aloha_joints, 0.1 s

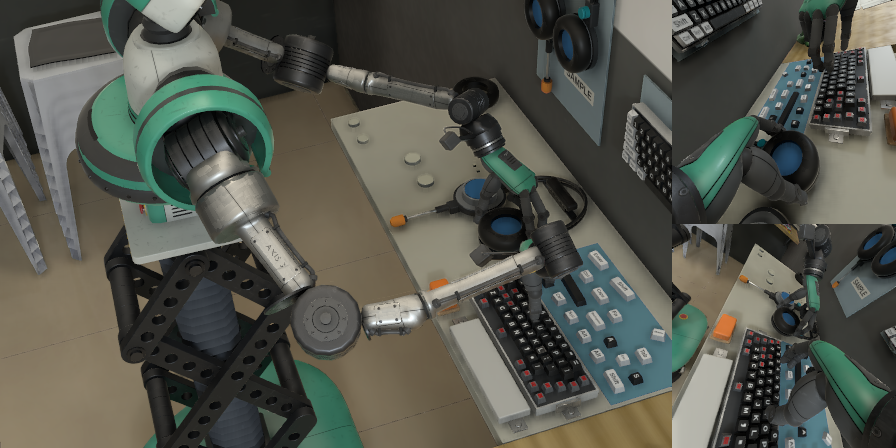R joints 24 54 -11 84 89 -85 -68, 461 -365 88, 0 0 -100, 34 94 0, 68, tips 15 5 124, 24 89 126, 6 88 125, -10 40 66, -22 39 60. L joints 54 2 -60 61 60 -54 -2, 513 -152 37, -19 -19 -96, -64 76 -2, 92, tips 17 6 125, 25 -102 126, 6 -101 125, -10 -43 56, -22 -42 51. Torso joints 327. Base. Camera -58 -1369 1249, 16 73 -66, 95 -29 -9
[0.944, 0.027, -1.043, 1.068, 1.042, -0.944, -0.033, 0.96, 0.017, 0.006, 0.125, 0.025, -0.102, 0.126, 0.006, -0.101, 0.125, -0.010, -0.043, 0.056, -0.022, -0.042, 0.051, 0.427, 0.940, -0.192, 1.460, 1.559, -1.488, -1.179, 0.71, 0.015, 0.005, 0.124, 0.024, 0.089, 0.126, 0.006, 0.088, 0.125, -0.010, 0.040, 0.066, -0.022, 0.039, 0.060, 0.327, 0.000, 0.000, 0.000]

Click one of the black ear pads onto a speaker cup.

[0.947, 0.025, -1.042, 1.074, 1.031, -0.955, -0.023, 0.80, 0.017, -0.042, 0.122, 0.022, -0.078, 0.129, 0.006, -0.079, 0.125, -0.010, -0.043, 0.056, -0.022, -0.042, 0.050, 0.429, 0.941, -0.191, 1.461, 1.560, -1.490, -1.178, 0.71, 0.014, 0.005, 0.124, 0.023, 0.089, 0.125, 0.006, 0.089, 0.125, -0.010, 0.040, 0.066, -0.021, 0.039, 0.060, 0.326, 0.000, 0.000, -0.001]
